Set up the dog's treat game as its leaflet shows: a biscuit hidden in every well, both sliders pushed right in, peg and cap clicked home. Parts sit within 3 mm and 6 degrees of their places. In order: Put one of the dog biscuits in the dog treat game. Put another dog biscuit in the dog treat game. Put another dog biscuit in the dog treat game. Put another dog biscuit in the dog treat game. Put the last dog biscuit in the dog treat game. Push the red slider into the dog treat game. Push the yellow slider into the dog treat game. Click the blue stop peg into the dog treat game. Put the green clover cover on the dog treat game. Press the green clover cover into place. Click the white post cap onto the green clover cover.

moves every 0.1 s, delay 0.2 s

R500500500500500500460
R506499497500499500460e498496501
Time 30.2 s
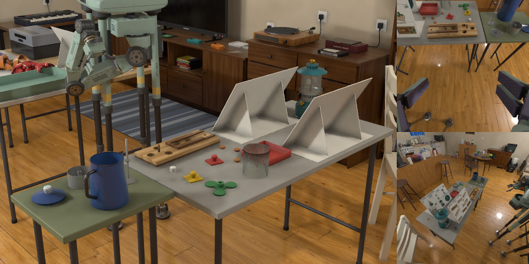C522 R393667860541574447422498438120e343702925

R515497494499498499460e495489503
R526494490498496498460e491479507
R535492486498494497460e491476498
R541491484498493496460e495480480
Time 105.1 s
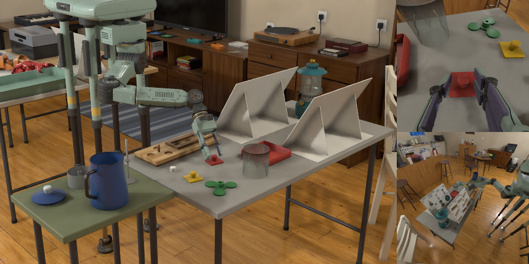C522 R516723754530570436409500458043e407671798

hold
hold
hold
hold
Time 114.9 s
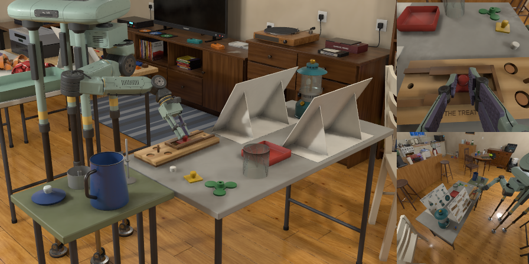C522 R484717789547571447425500434022e368663798

R495499494
hold
hold
R499499499
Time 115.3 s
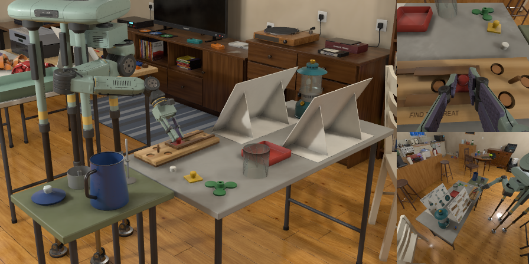C522 R478716784547571447425500434022e361662803

R499499498
R498499497
R497499497
hold
R500500500500500500500
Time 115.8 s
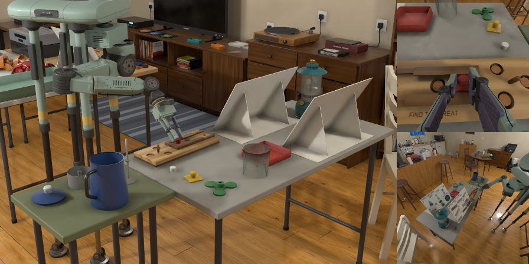C522 R478716783547571447425500434022e360662803

hold
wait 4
R500500500500501500510
R500500500499501500509
hold
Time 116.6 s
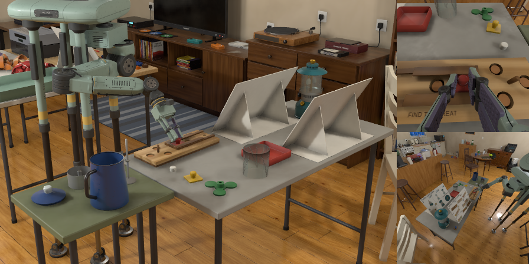C522 R478716783547571447425500434022e360662803

R500501500
hold
hold
R500490500500502500500
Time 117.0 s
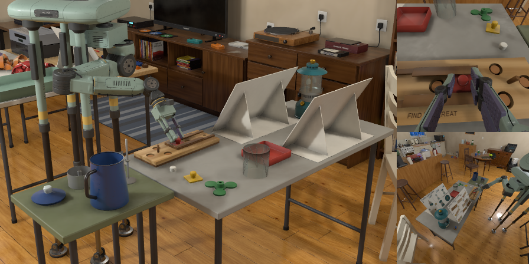C522 R478717783546570446425500434031e360663803

R501481498500504500513
R505480486500507500500
R509483473500511500500
R509490471499515500500
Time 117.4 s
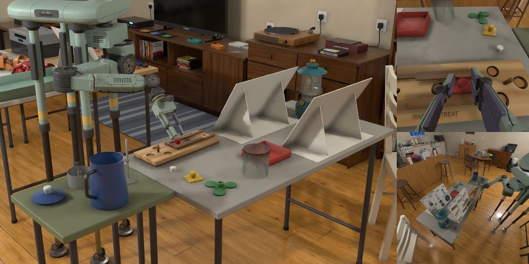C522 R478711782544570444422500438033e361661802

R508495474498517500500e532496484
R508498475498518500500e534497485
R509499472499519500500e535499486
R510500469499519500500
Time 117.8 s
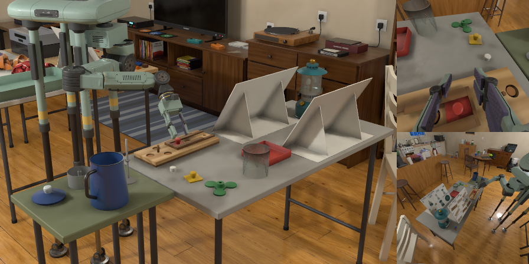C522 R482707770531569435410499457044e372658797

R511500467499518500500
R512499464498518500500
R512499463498519500500
R511500464499519500500
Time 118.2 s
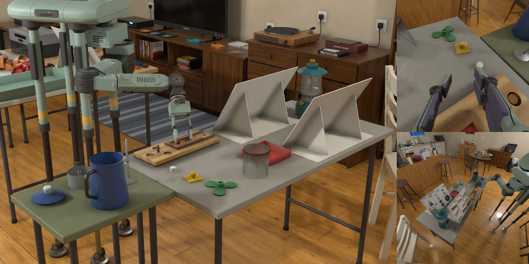C522 R486707756512569428401499483044e387659791

R511501466499519500500
R510501469498518500500
R509501471498518500500
R508501472498518500500
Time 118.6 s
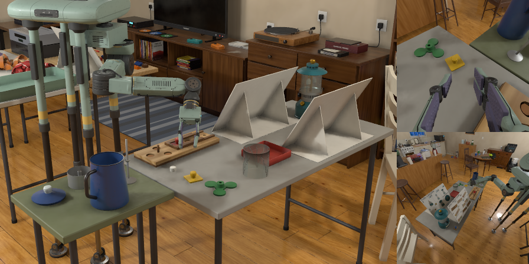C522 R491707741490568427401499512044e405660789

R508502474498517500500
R508503472498516500500
R508506470499515500500
R506513472499513499500
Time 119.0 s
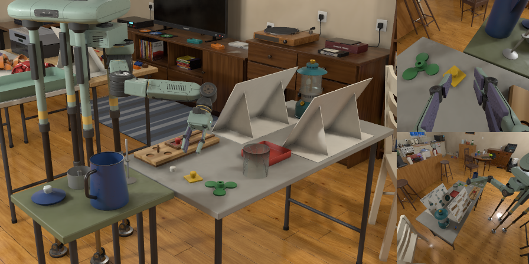C522 R495708728471566431408499538044e422662789

R503520476498511499500
R499520485498508500500
R498516493499505500500
R499509497
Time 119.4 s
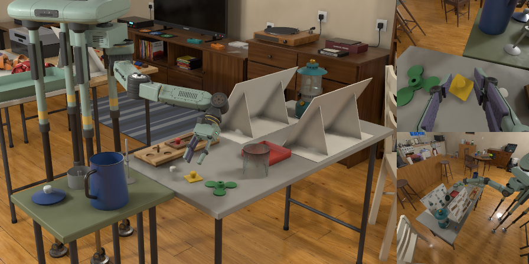C522 R496714717458566438417500556044e439666793

hold
hold
hold
hold
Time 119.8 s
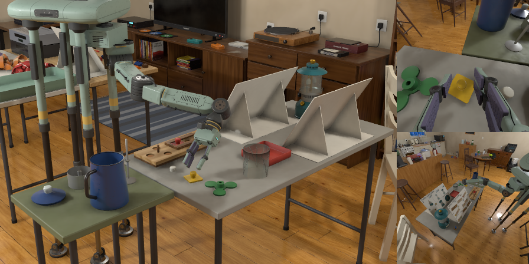C522 R496717716456565438419500558044e443668795

hold
R499499499
hold
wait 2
R502507501
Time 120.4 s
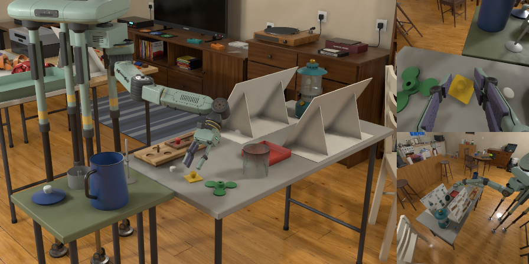C522 R496717716456565438419500558044e442668795

R503514501
R502515500
R501512499500499500500
R500507499
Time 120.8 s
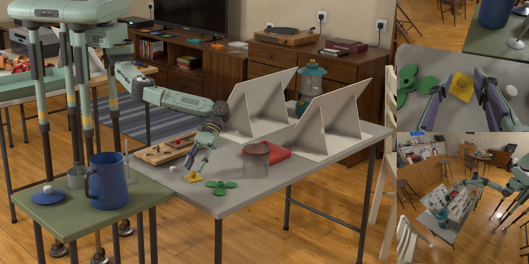C522 R496721716456565438419500558044e443670795

hold
hold
R500499500500500500466
hold
hold
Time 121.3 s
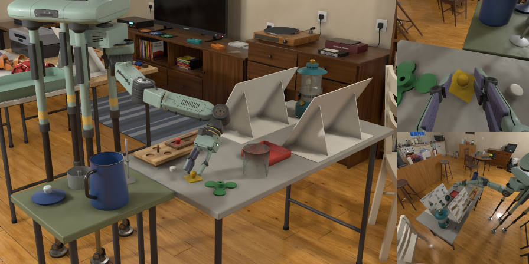C522 R496723716457565438418500558044e444671795

hold
hold
hold
hold
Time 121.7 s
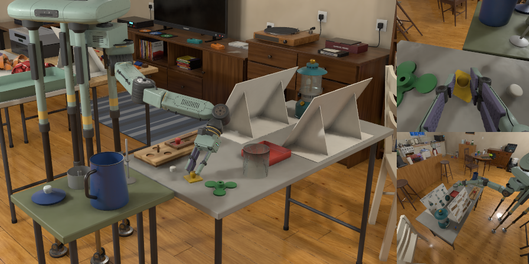C522 R496723716457565438418500558024e444671795

hold
hold
hold
R500491500500497500500
R501481501500494500500
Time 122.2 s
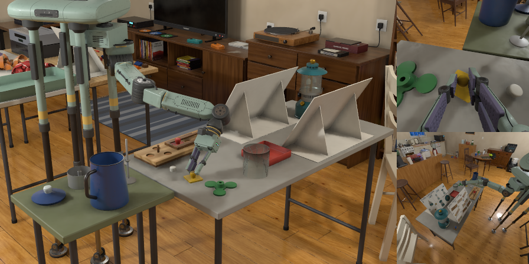C522 R496723716457565438418500558022e444671795

R501472502501490500500
R501469507501486500500
R501474523500485500500
R502482537500486500500
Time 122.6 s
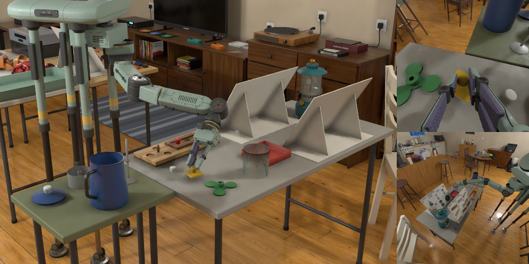C522 R497716716462565434413500550022e438667793

R502490535500486500500
R503495526501484500500
R502498523501482501500
R502498524500482501500
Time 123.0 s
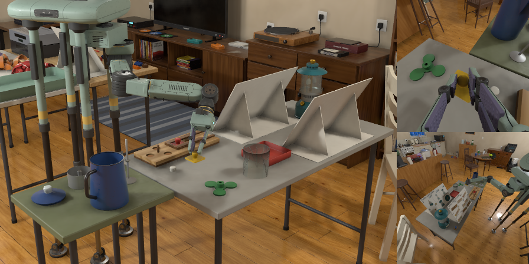C522 R498707729478565427404501529022e422661789

R503498526500482500500
R503499527501482500500
R503499530501482500500
R503499532501482500500
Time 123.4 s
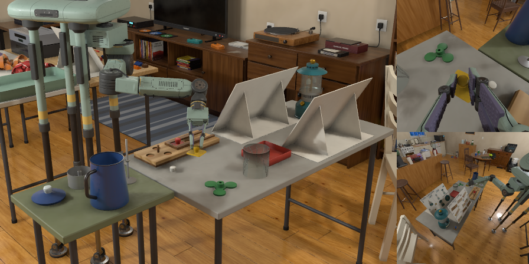C522 R499706740498565424400500502022e410659788

R502500534500481500500
R502500534500482500500
R503500536501482500500
R504500537501482500500
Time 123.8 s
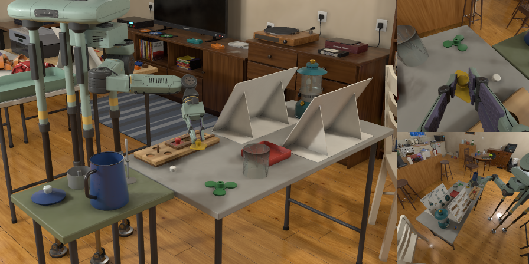C522 R500706753519565427403500475022e399658789

R503501538500481500500
R503501537500481499500e481497505
R503501536501482499500
R503500535501482500500
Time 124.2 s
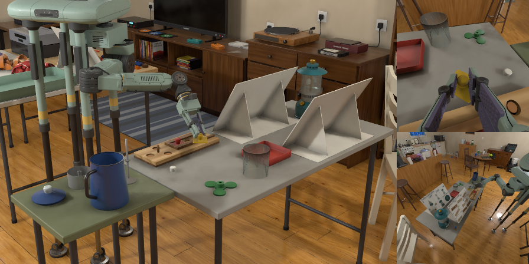C522 R501706770538565434414499449022e390658791

R503500531500482500500
R502501530500481500500
R502502528501481500500
R502501526501482500500e485495506
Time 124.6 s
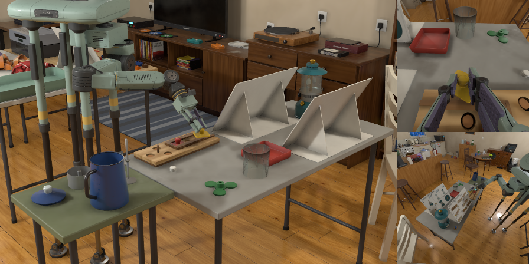C522 R503706785555565447430500428022e383657793

R502502527500483500500e488494505
R501504528500484500500e491496504
R502509530500487500500e497503501
R502513528501490500500e499509499
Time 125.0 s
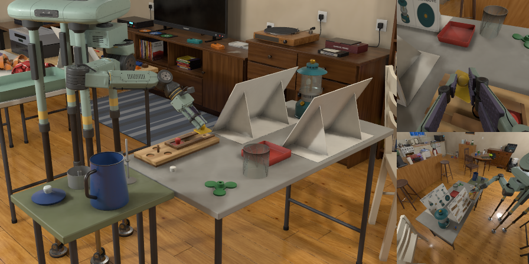C522 R504707797566565464452500412022e376656795

R501516518501493500500e500511499
R500514506500495500500e498508500
R500509501e498503500
Re500501500
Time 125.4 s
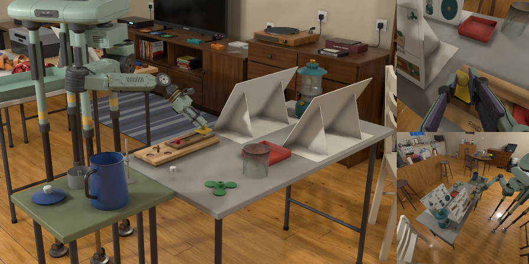C522 R504712808571565475467500406022e375659795

hold
hold
R500500499501500501500
R500500498505500505500
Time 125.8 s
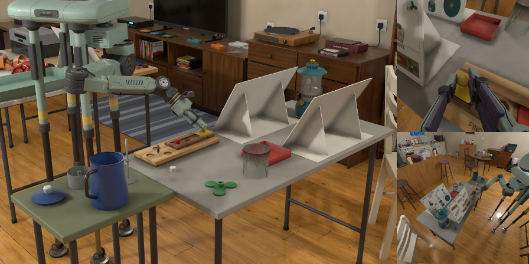C522 R504714808572565477469500405022e375660795

R501499497509500508500
R502500498507500506500
R501502499
R501503499
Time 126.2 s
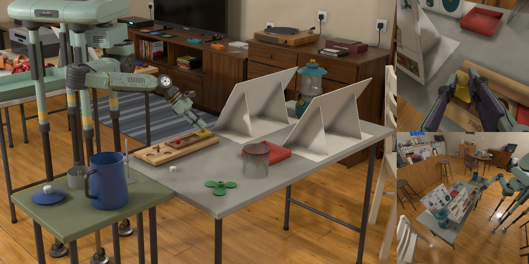C522 R504714807567571481469505405022e377654795

R501501498
R501500499499500499500
R500500499498500498500
R499502501496500496500
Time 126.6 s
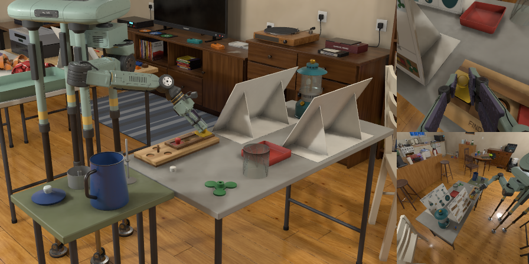C522 R505715807566573483469507405022e379653795

R498504501494500494500
R498504502493500494500
R499503502e495512500
R499504501e498502500
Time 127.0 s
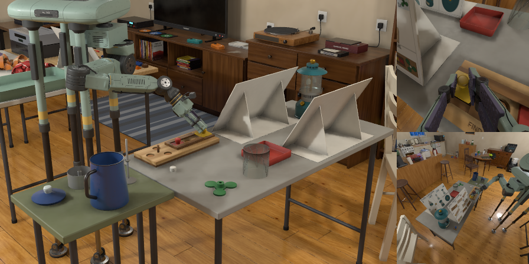C522 R505715807570568479469503405022e376658795

R500505501e500502499
R500505501e500504500
R500504500e500503499
R500500500500500500500
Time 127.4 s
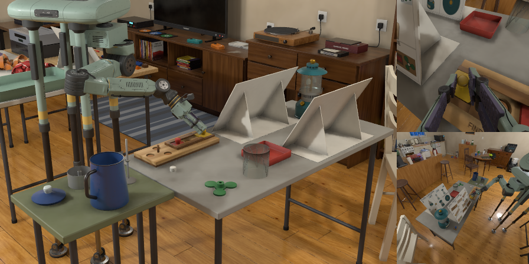C522 R504717808572565477469500405022e375662795

hold
hold
hold
hold
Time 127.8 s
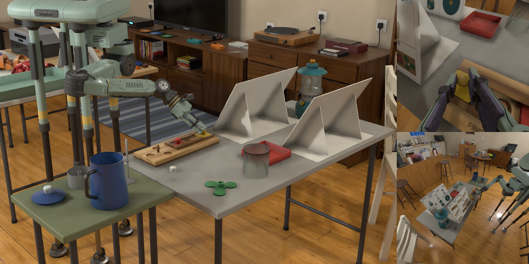C522 R504717808572565476469500405022e375663795

hold
R493500494501500500500
R486500486
R479500480
R475501476e471481517
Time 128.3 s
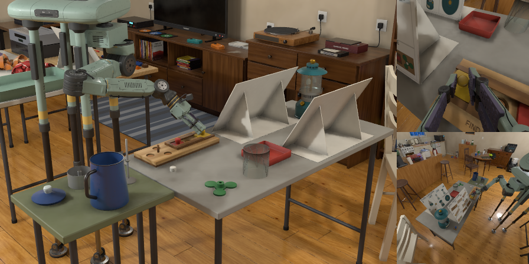C522 R502717806572565477469500405022e373662796

R475501476e473477517
R477500477e478479516
R483500482e485485512
R488501489e492489508
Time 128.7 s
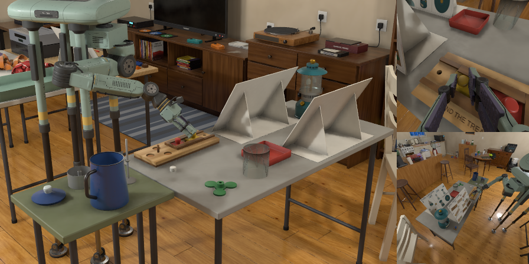C522 R492717796572565477469500405022e361655803

R494500495e496494504
R498500498
hold
hold
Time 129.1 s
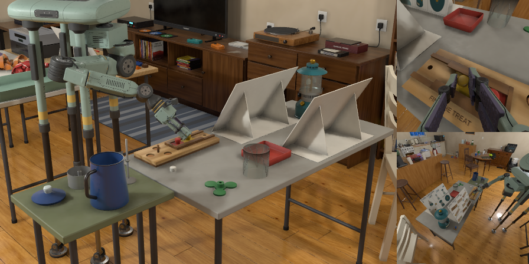C522 R488717792572565477469501405022e357650807

R500500500500500500515
hold
hold
hold
hold
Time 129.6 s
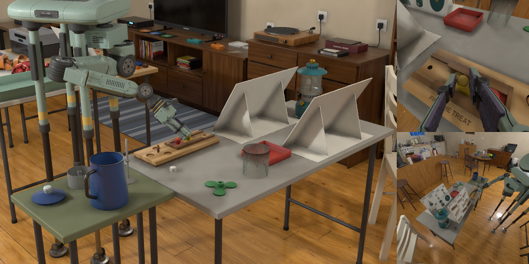C522 R487717792572565477469501405028e357650807

hold
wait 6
R501489500
R501476500
R500464500
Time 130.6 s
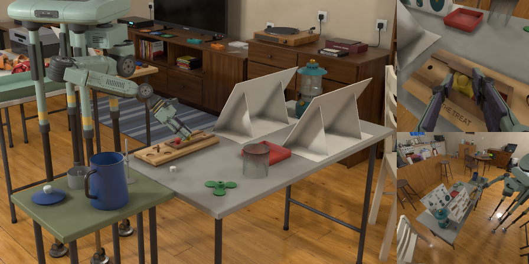C522 R487717792572565477469501405037e357650807

R501456501500501500500e499467512
R508456509e501485505
R516461518500501501500e509498494
R525471528e522498485
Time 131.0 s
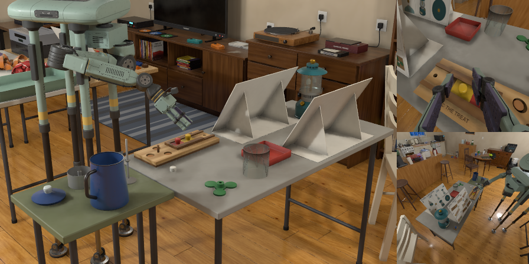C522 R488702792572565476468501405037e357638811

R530481535500501500509e534492481
R533487538e542501476
R534490540500502500500e549508472
R533493539
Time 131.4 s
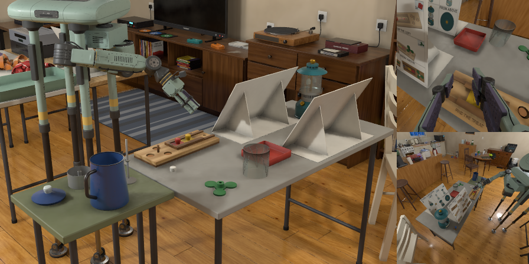C522 R497689804571566475467500406039e366635806

R533494539500502500500
R534495541500502500500e564498485
R533496540e567506490
R534497540500501500500
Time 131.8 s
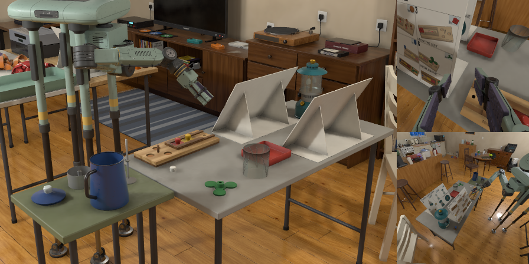C522 R512686821570566474464500407046e390635796

R533498540500502500500
R533498540e568507507
R533499540500501500500e565511510
R534500540501501500500
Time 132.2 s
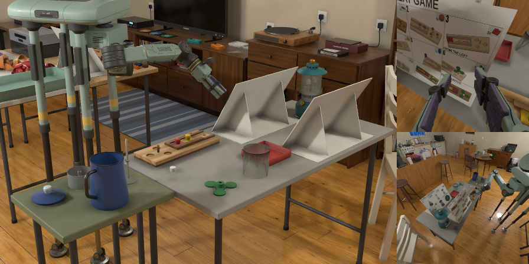C522 R527684838569567472462500408046e419634794

R534499541500501500500
R533499540500501500500
R533500540500501500500
R534500540500501500500
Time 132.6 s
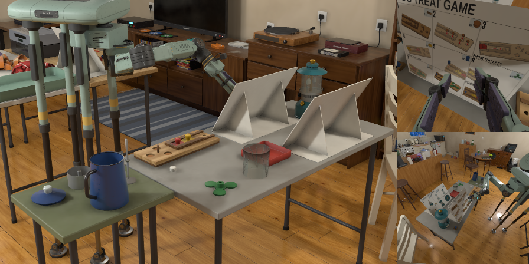C522 R542684856568567471460501408046e446636801

R533500541500501500500
R533499540500501500500
R533499539500501500500
R534500540
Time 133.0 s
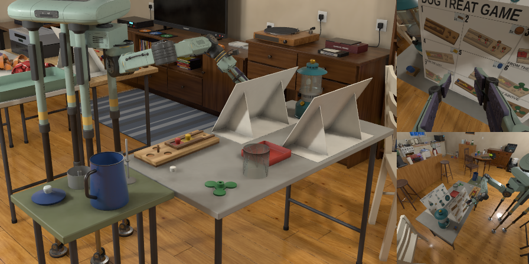C522 R557684873567567470458500409046e468636816

R533501540501501500500
R533501540
R534502540500501499500
R535505539500501499500
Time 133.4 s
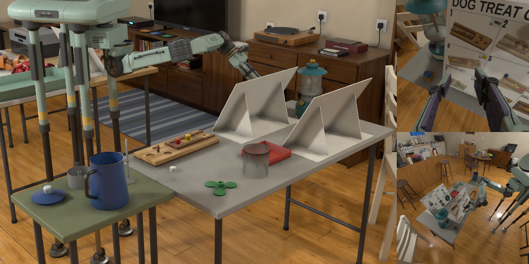C522 R572684891566568468456500410046e483638833

R535508538500501500500
R535514534500501500500
R534521530500501499500
R529533519500501499500
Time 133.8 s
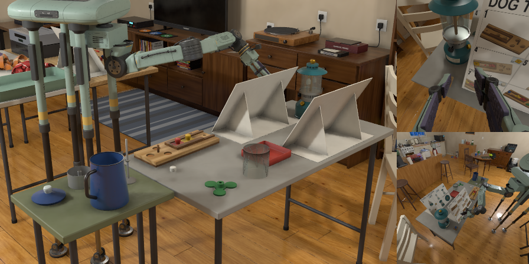C522 R587686908565569467454500411046e494642855

R523542508
R517545499501500499500
R513542495501500499500
R509532494
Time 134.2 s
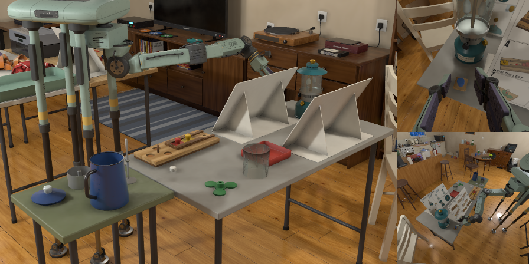C522 R599699917564569465452500412046e499652872

R506521496500500500500
R503511497
hold
hold
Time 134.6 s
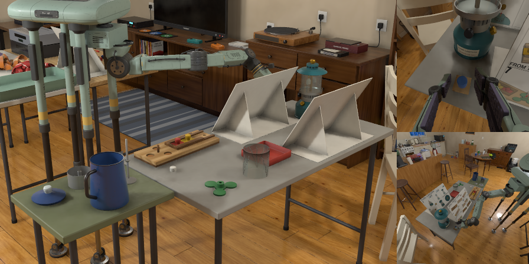C522 R603713916564569465452500413046e500660874

hold
R502508500
R504516500
R505519499
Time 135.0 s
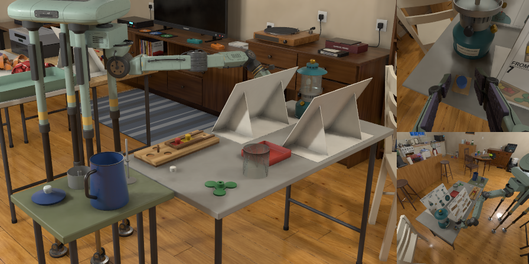C522 R603714915564569465452500412046e500660874

R504515499
R502509499
hold
hold
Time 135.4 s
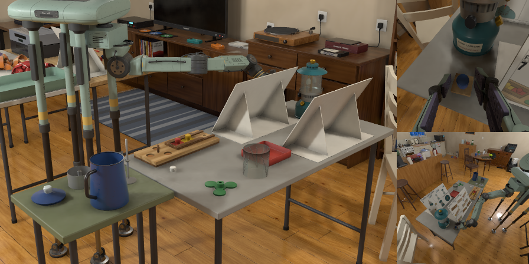C522 R605721915564569465452500412046e500665876

R500499500500500500465
hold
hold
hold
